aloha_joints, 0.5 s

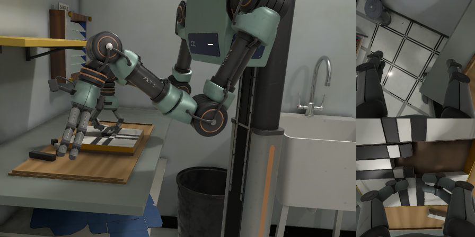R joints -6 21 114 22 -106 31, 377 -319 52, 0 -1 -100, 92 -38 0, 25, tips 0 -22 129, 12 20 130, -12 20 131. L joints 16 -7 110 -17 -104 83, 545 244 175, 36 16 -92, 3 -99 -16, 126, tips 0 75 145, 12 -74 147, -12 -74 147. Torso joints 797. Base. Camera 562 973 410, -35 -91 -22, -94 34 6
[0.284, -0.128, 1.921, -0.295, -1.819, 1.455, 1.00, 0.000, 0.075, 0.145, 0.012, -0.074, 0.147, -0.012, -0.074, 0.147, -0.112, 0.374, 1.992, 0.381, -1.848, 0.549, 0.20, 0.000, -0.022, 0.129, 0.012, 0.020, 0.130, -0.012, 0.020, 0.131, 0.797, 0.000, 0.000, 0.000]

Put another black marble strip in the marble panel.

[0.283, -0.128, 1.921, -0.294, -1.819, 1.455, 1.00, 0.000, 0.075, 0.145, 0.012, -0.074, 0.147, -0.012, -0.074, 0.147, -0.017, 0.698, 1.742, 0.706, -1.682, 0.513, 0.20, 0.000, -0.022, 0.129, 0.012, 0.020, 0.130, -0.012, 0.020, 0.131, 0.797, 0.000, 0.000, 0.000]
